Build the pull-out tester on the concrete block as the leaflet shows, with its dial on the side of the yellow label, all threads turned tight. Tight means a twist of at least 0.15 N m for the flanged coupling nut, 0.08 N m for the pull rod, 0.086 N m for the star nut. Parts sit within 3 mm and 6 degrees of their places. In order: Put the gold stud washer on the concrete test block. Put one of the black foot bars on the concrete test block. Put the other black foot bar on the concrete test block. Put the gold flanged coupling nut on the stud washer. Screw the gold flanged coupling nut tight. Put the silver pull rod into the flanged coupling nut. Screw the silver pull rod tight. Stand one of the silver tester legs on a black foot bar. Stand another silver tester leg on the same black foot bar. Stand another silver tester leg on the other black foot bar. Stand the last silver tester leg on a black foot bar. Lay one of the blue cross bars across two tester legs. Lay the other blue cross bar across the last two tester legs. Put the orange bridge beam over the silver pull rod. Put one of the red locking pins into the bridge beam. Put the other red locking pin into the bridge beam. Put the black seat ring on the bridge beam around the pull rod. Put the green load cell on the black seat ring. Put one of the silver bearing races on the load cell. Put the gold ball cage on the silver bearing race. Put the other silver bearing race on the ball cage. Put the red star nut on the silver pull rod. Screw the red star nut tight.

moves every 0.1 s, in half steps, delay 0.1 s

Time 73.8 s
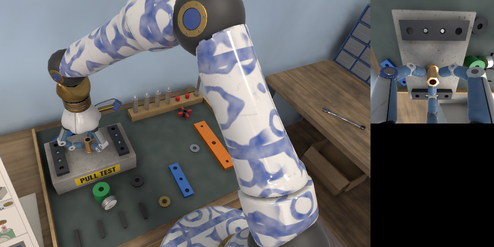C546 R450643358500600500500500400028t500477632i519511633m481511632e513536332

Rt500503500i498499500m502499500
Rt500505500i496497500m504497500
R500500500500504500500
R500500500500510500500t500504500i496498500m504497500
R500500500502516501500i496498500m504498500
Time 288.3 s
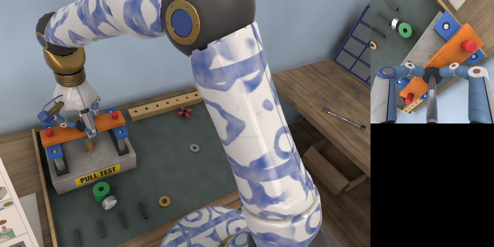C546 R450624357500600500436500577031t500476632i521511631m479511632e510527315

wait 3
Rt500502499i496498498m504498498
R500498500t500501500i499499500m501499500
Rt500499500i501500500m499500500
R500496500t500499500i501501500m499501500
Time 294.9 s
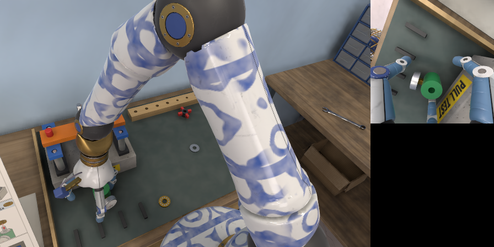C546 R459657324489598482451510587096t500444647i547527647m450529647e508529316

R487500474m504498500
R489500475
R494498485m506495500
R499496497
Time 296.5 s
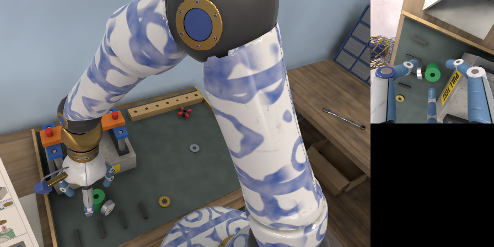C546 R459644322494599490472508596075t500459647i535520647m452527647e511521303

R512504511514540487500t500505500i496498500m504498500
R511506513512534491500m507496500
R507504508507522495500t500503500m510494500
R503500504504508497500m510494500
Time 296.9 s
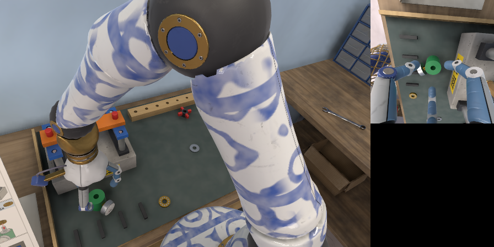C546 R461645325499600499499501600063t500464647i531518647m459523647e508521299

R500500500t500502500i498498500m501500500
Rt500506499i493496498m504498499
R502502501t500501500i501500500m504498500
R500516500t500498500i502501500m505497500
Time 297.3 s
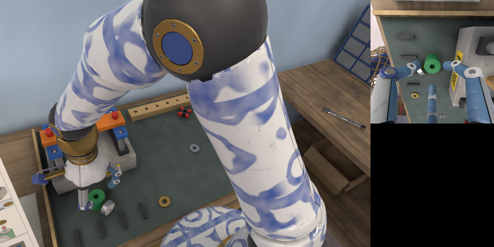C546 R461645325500600500501500600055t500467646i528516646m465520647e508522298

R500530500500498500500
R500534500
R501530498
R501522498
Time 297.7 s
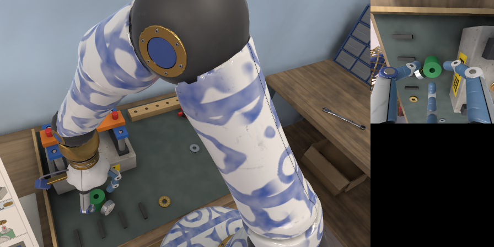C546 R461651325500600500500500600054t500465646i530517646m469518646e504525300

R500516500
hold
R500502500
hold
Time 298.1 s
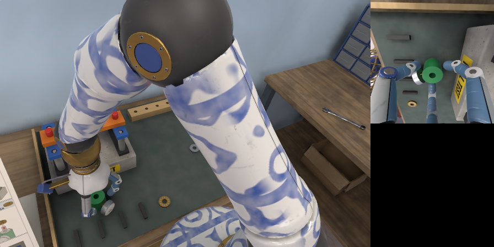C546 R461654325500600500500500600054t500465646i530517646m470517646e502526301

hold
Rt500505500i496498500m504498500
hold
Rt500505500m504498500
Rt500505500i497498500m504498500
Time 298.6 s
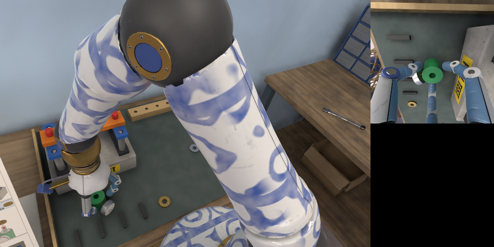C546 R461654325500600500500500600045t500470646i527515646m473516646e502526301

Rt500504500i497498500m504498500
Rt500504500i497498500m504498500
Rt500504500i497498500m504498500
Rt500502500i501501500m504497500
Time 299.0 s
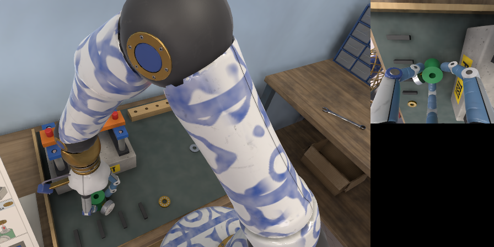C546 R461654325500600500500500600038t500474647i525514646m477513647e502526301

Rt500504498i495498498m505497498
Rt500511495i486492494m514492493
Rt500514494i482490492m517490491
hold
Ri484491493
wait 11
R502476501
R501448503
R500418504i483490492m517490491
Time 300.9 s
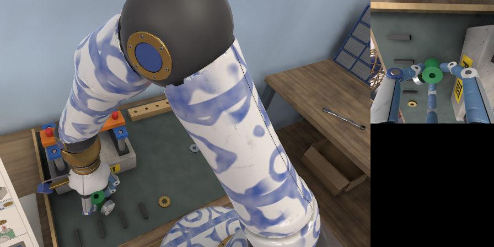C546 R461651325500600500500500600035t500475646i523513646m478513646e505523300

R496396507500502500500t500515494i481489491m520489490
R496388511500504500500t500517492i479488489m522487488
R494390515498506499500t500518492i478488488m523487487
R492392518499510497500
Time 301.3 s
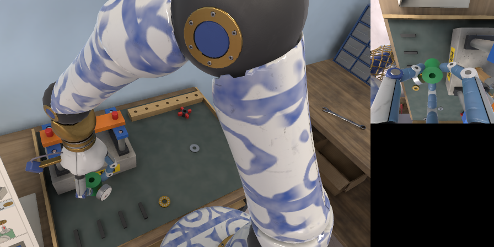C546 R461630327499600500502500600034t500476646i523513645m478512646e517516295

R492392523501512498500i478488489
R491394529500516500500
R487396536498518499500
R483400543499522497500
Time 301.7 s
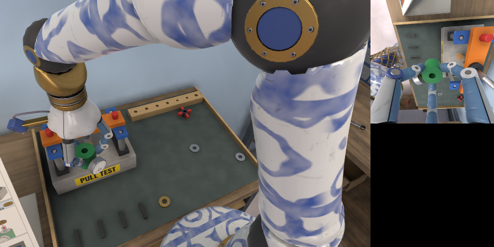C546 R459608332499600500512500599034t500476646i522513645m478512646e523514293

R481408551501526498500
R478424561500532500500
R474444570500536500500
R473472572500536500500
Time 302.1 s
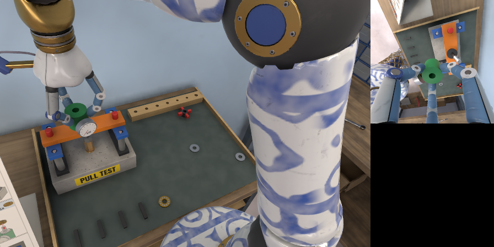C546 R454590344500600500532500595034t500476646i522513645m478512646e518516297

R476500567500532500500
R483520550500522500500
R490528531502510501500
R495518513
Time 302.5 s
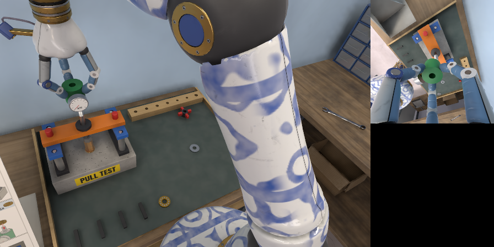C546 R450591356500600499550501587034t500476646i522513645m478512646e511521304

hold
R500498500
hold
hold
R502500501
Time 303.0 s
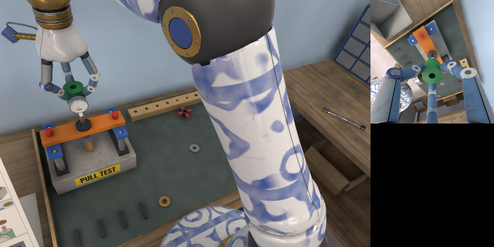C546 R449593357500600500550500586034t500476646i522513645m478512646e510522304

R502506501498500499500
R502508501
R502508501
R503508499
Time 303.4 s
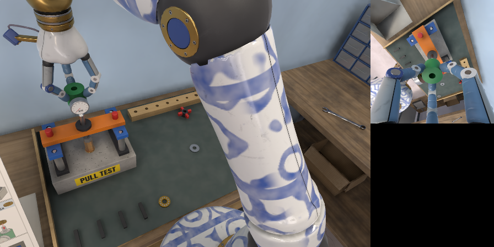C546 R449595357500600499550501586034t500476646i522513645m478512646e510522305

R503510499
R500510500
R500508500
R500508500
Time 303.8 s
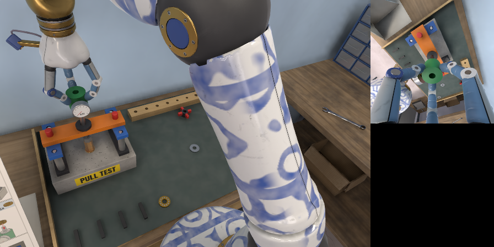C546 R450597358500600499550501586034t500476646i522513645m478512646e510522305

R501508498
R501508498
R502508501
R502508501
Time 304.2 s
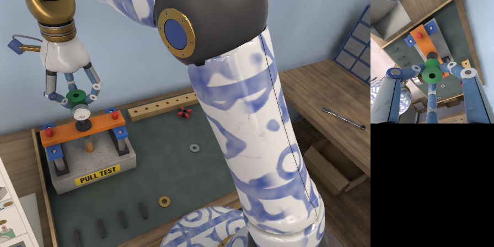C546 R450600357500600499550500586034t500476646i522513645m478512646e509523305

R500508500
R501508498
R500508500
R500508500
